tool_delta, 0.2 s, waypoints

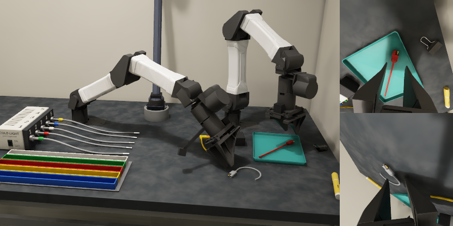R 173 551 1011, 62 73 -29, -35 59 73, 35. L 415 515 1186, 4 100 -2, 65 -4 -76, 40. Camera 575, 0 36 93, 100 0 0

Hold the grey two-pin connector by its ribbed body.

R486503472500500500505 L500500484500500500499
